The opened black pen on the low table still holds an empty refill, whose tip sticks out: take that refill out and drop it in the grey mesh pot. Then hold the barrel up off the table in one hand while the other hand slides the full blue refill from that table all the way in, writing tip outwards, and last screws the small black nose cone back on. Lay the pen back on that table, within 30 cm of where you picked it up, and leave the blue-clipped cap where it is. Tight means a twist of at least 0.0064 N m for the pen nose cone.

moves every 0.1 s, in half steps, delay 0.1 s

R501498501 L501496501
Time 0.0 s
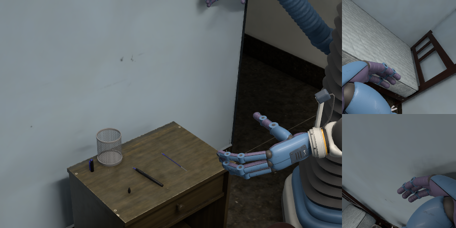C533 R550670702452519414415514551116t515473639i523611642m506611642r489611637e685741745 L542670493426516565560471575116t515527639i523389642m506389642r489389637e664735541

hold
Lr500512501
Lr499550491
Li501500500r500573464
Lr502563437
Lr502530444
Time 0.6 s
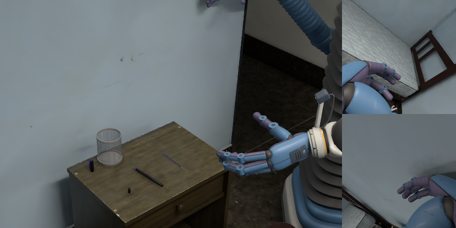C533 R550670702452519414415514551116t515473639i523611642m506611642r489611637e685741745 L542670493426516565560471575116t515527639i524389642m506389642r489453616e664735541

hold
Lr501500491
hold
hold
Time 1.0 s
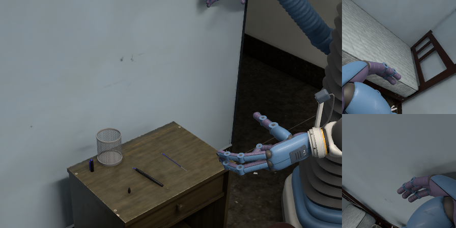C533 R550670702452519414415514551116t515473639i523611642m506611642r489611637e685741745 L542670493426516565560471575116t515527639i524389642m506389642r491469571e664735541

Rr500488501
Rr499450491
Ri501500500r500427464
Rr502437437
Rr502470444
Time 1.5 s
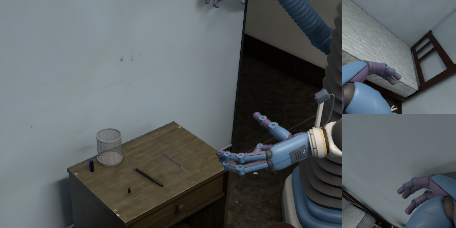C533 R550670702452519414415514551116t515473639i524611642m506611642r489547616e685741745 L542670493426516565560471575116t515527639i524389642m506389642r491469571e664735541

hold
Rr501500491
hold
R501508499499498501500t500503501i500496500m500496500 L496502510497500497500t500497501i500504500m500504500
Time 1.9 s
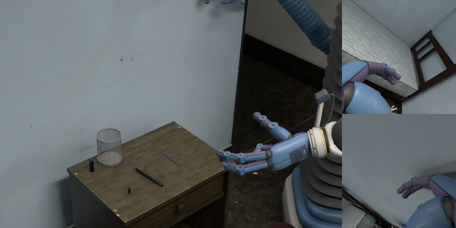C533 R550670702452519414415514551116t515473639i524611642m506611642r491531571e685741745 L542670493426516565560471575116t515527639i524389642m506389642r491469571e664735541

R500526492497496503500t500507502i500493500m500493500 L487514526491502495500t500493502i500507500m500507500
R498550482497494503500t500510502i500490500m500490500 L473528546485504489500t500490502i500510500m500510500
R496568475497492506500t500511502i500490500m500489500 L461540562480504484500t500489502i500510500m500511500
R496584469496488507500t500510504i500489500m500489500 L453548571477506481500t500490503i500511500m500511500
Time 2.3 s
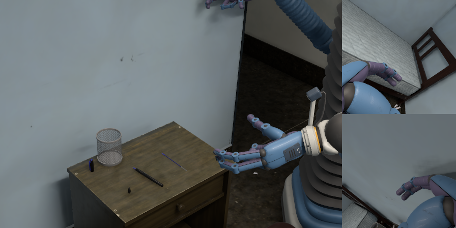C533 R550677699455518412413513548107t515480640i524602642m506602642r491531571e692741743 L538675500428525565559473576107t515520640i524398642m506398642r491469571e665736541

R496590466495488509500t500510502i500489500m500489500 L452552575475506480500t500490502i500511500m500511500
R495592468493488507500t500511500i500489500m500489500 L450554577474506478500t500488501i500511500m500511500
R493594466495488506500t500511498i500489500m500489500 L449554578474506478500t500489499i500511500m500511500
R493594466496488507500t500501498i500489500m500489500 L449554578475506480500i500511500m500511500
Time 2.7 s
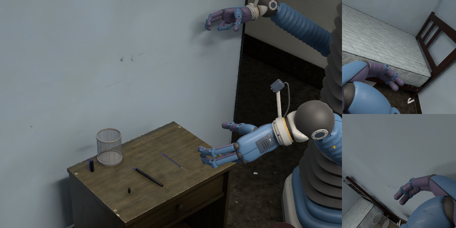C533 R548696692462512408409510539078t515495643i524588642m506588642r491531571e701740746 L528688515436546561559478578078t515505644i524412642m506412642r491469571e664735540

R495592465496488507500t500501500i500489500m500489500 L450554579475506480500i500511500m500511500
R496592466496488507500t500503498i500489500m500489500 L450554579475506480500i500511500m500511500
R496592466496488507500t500508499i500489500m500489500e489482553 L447552580474506481500t500495498i500511500m500511500
R493592466496488507500t500507501i500489500m500489500e478484550 L447554580474506481500t500495500i500511500m500511500
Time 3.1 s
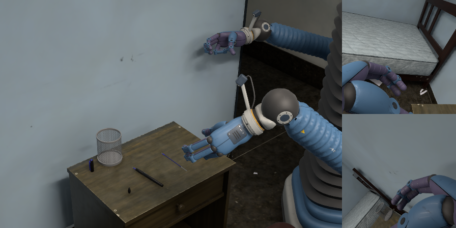C533 R548713685469508405405507532065t515496643i524576642m506576642r491531571e702738753 L519699529445563555559483579062t515502643i524424642m506424642r491469571e660735540

R493592466495488506500t500508501i500490500m500489500e474492528 L447554580474506478500t500493501i500511500m500511500
R495592468495488506500t500509501i500495500m500495500e480508484 L447554580474506478500t500491501i500505500m500505500
R495586468496488507500t500511501i500496500m500496500e488524437 L447554580475506480500t500489501i500504500m500504500
R495572470496490507500t500511501e492526424 L450556579475506480500t500489501
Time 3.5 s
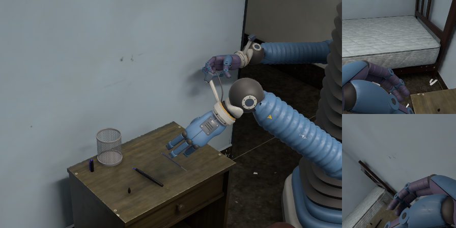C533 R546733677477503403403503523042t515506644i524563642m506563642r491531571e698736758 L508712544458580544561488579042t515494644i524437642m506437642r491469571e650733541

R498556476497492506500t500512501 L449556581475506480500t500489501
R500532486499494504500t500503500i499497499m500498499r500500499 L449554581475506480500t500496500i499503499m500503499r500500499
R500512494t500512501i499493498m500493498r500501497 L448556582475506480500t500487501i499507498m500507497r500499497
Rt500501500i499500500m501500500r500500499 L448556582474506481500t500499500i499500500m501500500r500500499
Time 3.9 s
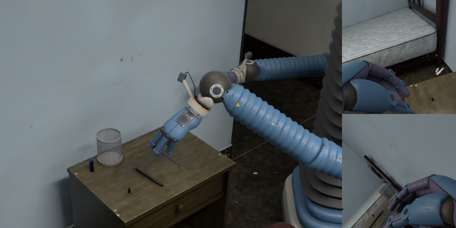C533 R546745672483500401401500517027t515518645i523560642m506561642r491531571e697741744 L497727562475593528563494578027t515482645i523440642m506440642r491469571e633730548

Rt500503500i500502501m500502501r500500501 L448556582474506481500t500499500i500499501m500499501r500500501
Rm500504501 L449560578477506481500t500502499i501496501m500496502
Rr500500501 L451566572477506481500r500500501
L461576562481506485500
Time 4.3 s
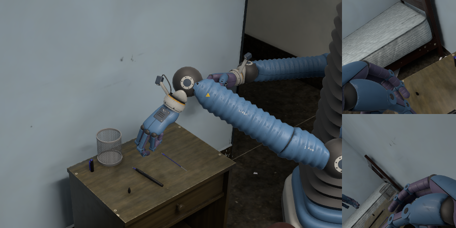C533 R546745672483500401401500517024t515521645i523560642m506561642r491531571e697741745 L486741578490599512565498576024t515479645i524440642m506440642r491469571e619727558

L469584548485504489500e466492537
L484580529491502495500e484498523
L495564511
L500538503500500500500
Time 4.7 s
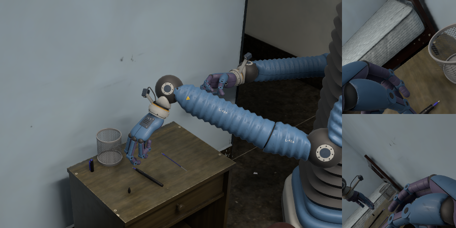C533 R546746672483500401401500517024t515522645i523560642m506561642r491531571e697741745 L481758585497600502567500574023t515477644i524439642m506439642r491469571e615726563

L501514499
hold
L503498500
hold
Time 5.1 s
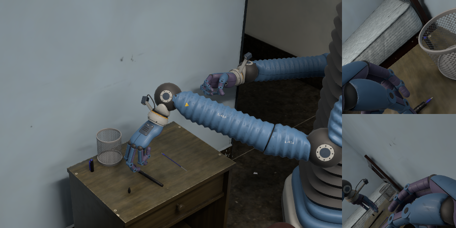C533 R546745672483500401401500517024t515522645i523560642m506561642r491531571e697741745 L481762586498600502567500574023t515477644i524439642m506439642r491469571e616726563

hold
hold
R501496501 L501492499
R501494501
hold
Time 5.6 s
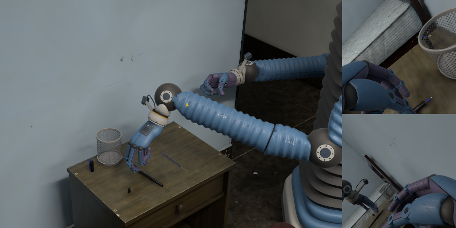C533 R546745672483500401401500517024t515522645i523560642m506561642r491531571e697741745 L481762586498600502567500574023t515477644i524439642m506439642r491469571e616726563

hold
hold
L500506503t500497500i500503500m500503500
L500516506501500499500t500494500i499502499m500503499r500500499
L500522506t500499500i500501500m500501500r500500499
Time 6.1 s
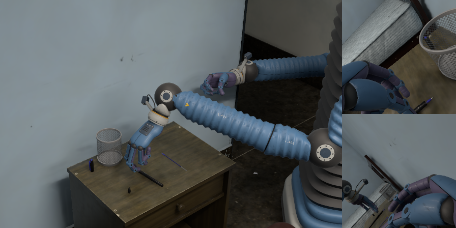C533 R546745672483500401401500517024t515522645i523560642m506561642r491531571e697741745 L481763586498600502567500574021t515476644i524440642m506441642r491469571e616727564

L500520503t500498500i500501500m500501499
L501516501t499501500m500500501r500500501
L501514501r500500501
L500512500
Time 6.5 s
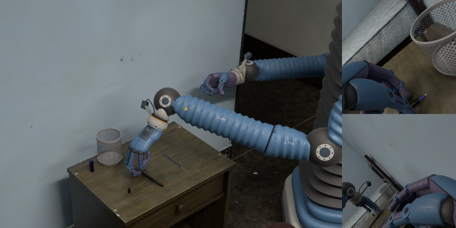C533 R546745672483500401401500517024t515522645i523560642m506561642r491531571e697741745 L481767587498600503567499574017t515474644i524442642m506442642r491469570e616727565

L500508500t500501500
hold
L503502500
R501498499 Lm501500500
hold
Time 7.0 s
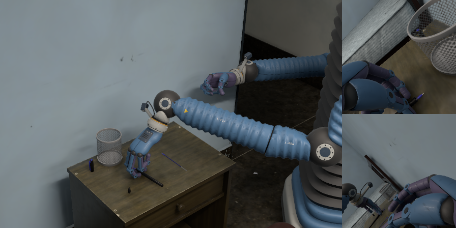C533 R546745672483500401401500517024t515522645i523560642m506561642r491531571e697741745 L481769587498600503567499574018t515475644i524442642m506442642r491469571e616727565

Lt501500500
Lt500497500i500503500m500503500
L501504501t500495499i500504500m500505500
Li500504500
Lt500495499i500504500m500505500
Lt500495499i500504500m500505500
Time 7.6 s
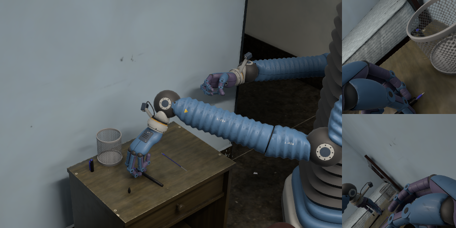C533 R546745672483500401401500517024t515522645i523560642m506561642r491531571e697741745 L481769587498600503567499574009t515470644i524446642m507447642r491469571e616727565

Lt501500500i500504500m499500500
Lt500498500i499500500m499500500
Lt500496500m499501499r500500497
Lr500500496
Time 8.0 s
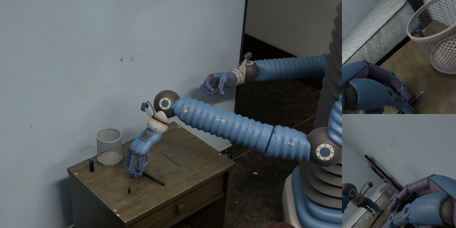C533 R546745672483500401401500517024t515522645i523560642m506561642r491531571e697741745 L481769587498600503567499574007t515470644i524448642m506448642r491469571e616727565

hold
Li500501500r500499497
hold
hold
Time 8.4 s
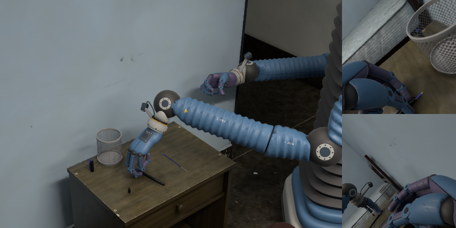C533 R546745672483500401401500517024t515522645i523560642m506561642r491531571e697741745 L481769587498600503567499574007t514469644i523447642m506448642r491468565e616727565

hold
L501502499
L501500499
hold
L503498500
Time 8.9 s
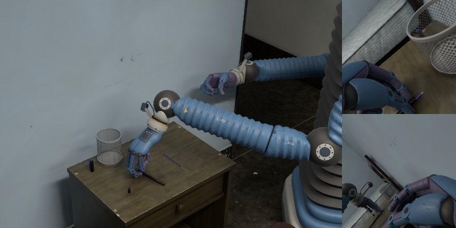C533 R546745672483500401401500517024t515522645i523560642m506561642r491531571e697741745 L481769587498600503567499574007t514470644i523448642m506448642r491467565e616727565

L503496500
L501494499
L501492499r500500499
L501490499
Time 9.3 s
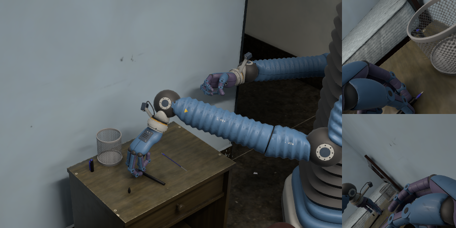C533 R546745672483500401401500517024t515522645i523560642m506561642r491531571e697741745 L481768587498600503567499574006t514469644i523447642m506448642r491467565e616727565

L503490500
L501488499t500497500
L500488500
hold
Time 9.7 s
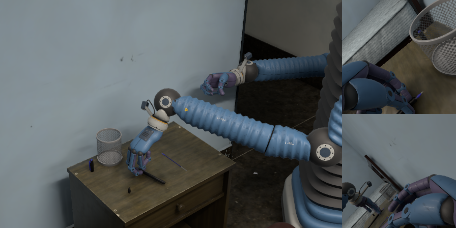C533 R546745672483500401401500517024t515522645i523560642m506561642r491531571e697741745 L481767587498600503567499574007t514469644i523447642m506448642r491468564e616727565

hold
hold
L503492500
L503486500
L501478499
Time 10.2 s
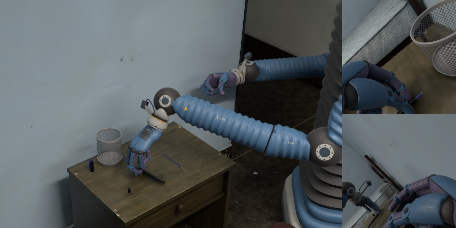C533 R546745672483500401401500517024t515522645i523560642m506561642r491531571e697741745 L481766587498600503567499574007t514469644i523447642m506448642r491468564e616727565

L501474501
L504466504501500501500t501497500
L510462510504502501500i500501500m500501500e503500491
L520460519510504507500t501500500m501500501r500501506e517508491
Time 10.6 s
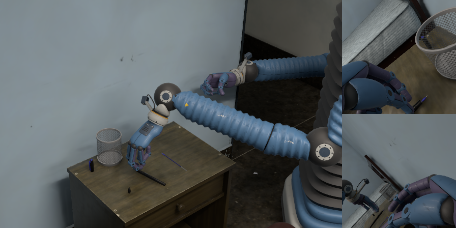C533 R546745672483500401401500517024t515522645i523560642m506561642r491531571e697741745 L482761587498600504567499574002t515466644i523448642m506450641r491468564e616727564

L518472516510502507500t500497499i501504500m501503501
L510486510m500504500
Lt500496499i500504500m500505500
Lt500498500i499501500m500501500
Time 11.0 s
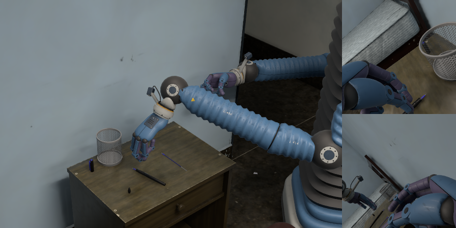C533 R546745672483500401401500517024t515522645i523560642m506561642r491531571e697741745 L484756590495599509568497573000t515463643i524452642m506453642r491469570e619728564

L501498499t500496500i499502499m500502499r500500498
Lr500499497
L500502497499498499500t500498500i500500499m500500499
L497510494497494497500t500505501i500495500m500495500r500500501
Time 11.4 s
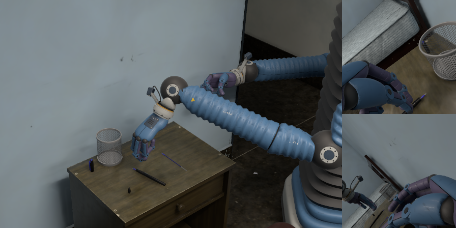C533 R546745672483500401401500517024t515522645i523560642m506561642r491531571e697741745 L484757590495600508568497573000t515463643i524452642m506453642r491468568e618728564

L494520492496492499500t500511501i501491500m500490500
L493524490494490497500t500512501i500491501m500490501r500501503
L493524490496492496500t500508500m500494500
L494520492496492496500
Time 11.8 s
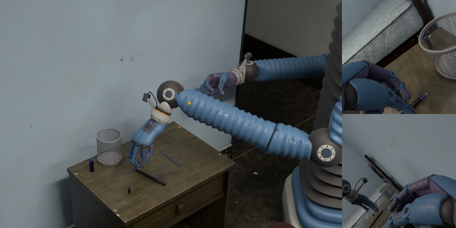C533 R546745672483500401401500517024t515522645i523560642m506561642r491531571e697741745 L482762588497600505563498578017t515474644i524442642m507443642r491469570e616727566

L497518494496494499500
L498518496497496500500
L498514496499496499500
L499512499
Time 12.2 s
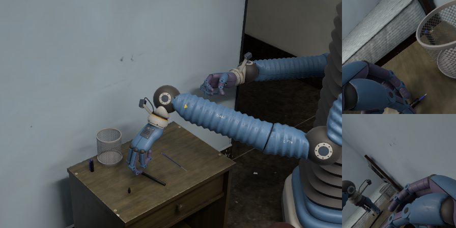C533 R546745672483500401401500517024t515522645i523560642m506561642r491531571e697741745 L482766587498600503561499580017t515475644i524442643m507442642r491469571e616727567

L500510500
L501510499
L501508499
L500506500
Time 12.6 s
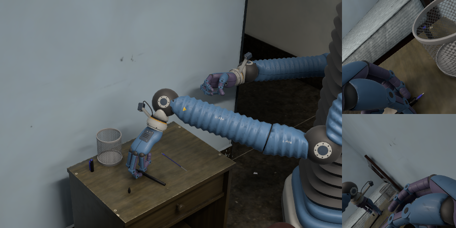C533 R546745672483500401401500517024t515522645i523560642m506561642r491531571e697741745 L481769586499600503560499580017t515475644i524442643m507442642r491469571e615727568

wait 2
L503506500t500499500i500501500
Lt500496500i500504500m500504500
Lt500495500i500505500m500505500
hold
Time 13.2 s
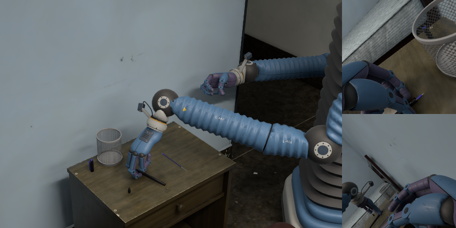C533 R546745672483500401401500517024t515522645i523560642m506561642r491531571e697741745 L481769586498600503560499580015t514475644i523444642m507444642r491469571e615727568

Lt501495500i500505500m500505500
Li500504500m500505500
Lt501495499i500504500m500505500
Lt501500500i500505500m500505500
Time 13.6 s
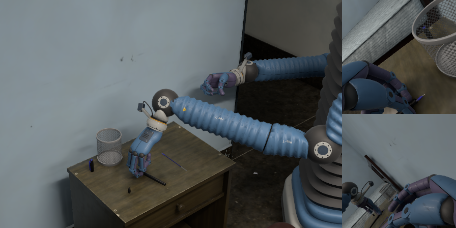C533 R546745672483500401401500517024t515522645i523560642m506561642r491531571e697741745 L481769586498600503560499580008t514473644i524450642m507450642r491469571e615727568

Lt500499500i501500500m500501500
L503506500t500497500i500501499m499501499r500500498
Li499499499r500500497
Lr500500496
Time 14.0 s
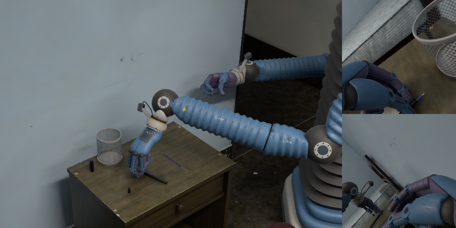C533 R546745672483500401401500517024t515522645i523560642m506561642r491531571e697741745 L481769586498600503560499580007t515473644i524451642m506451642r491469570e615727568

Lr500499497
hold
hold
L503500500i500501500r500499499
L504498498
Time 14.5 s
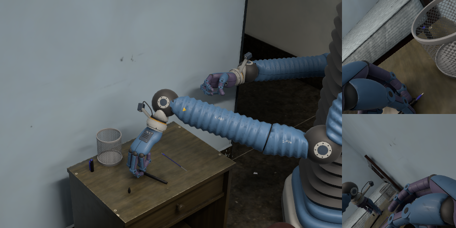C533 R546745672483500401401500517024t515522645i523560642m506561642r491531571e697741745 L481769586498600503560499580007t514472644i523450642m506451642r491468566e615727568

L504494498502500504500
L504492498503500506500
L504490498504500507500
L503486497506500508500
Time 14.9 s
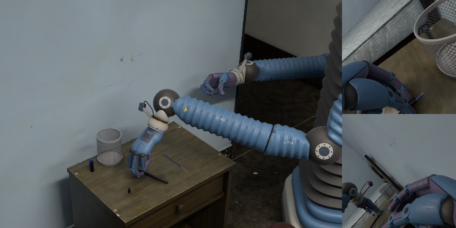C533 R546745672483500401401500517024t515522645i523560642m506561642r491531571e697741745 L482768586496600504560499580007t515472644i523450642m506451642r491467565e617728568

L504484496509500511500
L507482496510500515500
L512478493515500519500e538514480
L514474491518500525500e547518476
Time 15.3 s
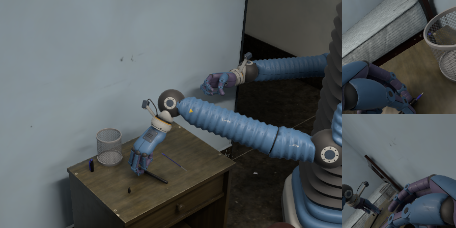C533 R546745672483500401401500517024t515522645i523560642m506561642r491531571e697741745 L482766586487599511560499580007t515472644i523450642m506451642r491467565e623731565

L515470487521500528500
L518472487524500530500
L519470485522498532500
L522474485522500532500t499497500r500500499
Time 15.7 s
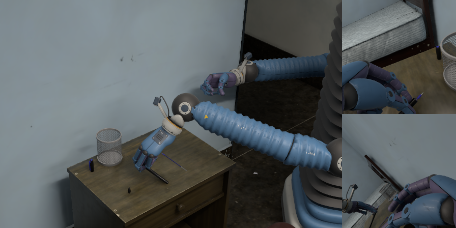C533 R546745672483500401401500517024t515522645i523560642m506561642r491531571e697741745 L484760584468591525560499580007t515472644i523450642m506451642r491467565e636735561

L522474485522500532500
L524476484525500532500
L525480485525500532500e569514485
L528482482522500532500
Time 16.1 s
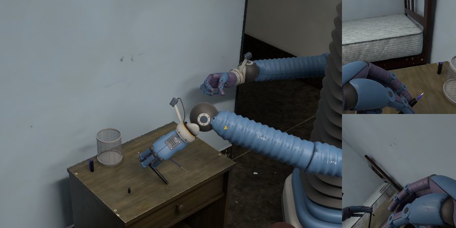C533 R546745672483500401401500517024t515522645i523560642m506561642r491531571e697741745 L488754582449577539560499580006t514471644i523450642m506450642r491467564e650739558

L528484479522500532500
L528484482524500533500
L526484481525500532500
L529484481524500530500
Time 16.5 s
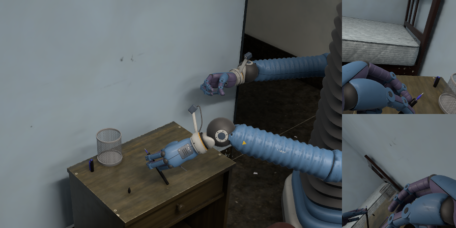C533 R546745672483500401401500517024t515522645i523560642m506561642r491531571e697741745 L492751579436559549560500580006t514471644i523450642m506450642r491467564e661740557

L531478482522500532500
L534474488522498532500
L538466497524500533500
L543464510524502530500
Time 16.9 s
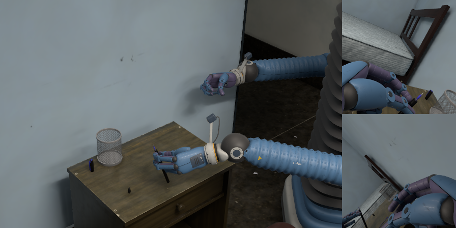C533 R546745672483500401401500517024t515522645i523560642m506561642r491531571e697741745 L498744576424531557560500580006t514471644i523450642m506450642r491467564e675742559

L549466535521506528500
L554472562518510522500
L554482583513516515500
L548490592509518508500
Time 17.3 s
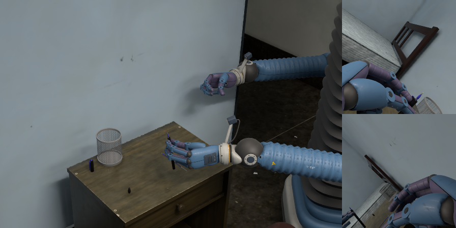C533 R546745672483500401401500517024t515522645i523560642m506561642r491531571e697741745 L508737585424509564564500577006t514471644i523450642m506450642r491467564e686743562

L546496595504520504500
L546496595503520503500
L546498595501520501500
L546498595501520501500e510492474
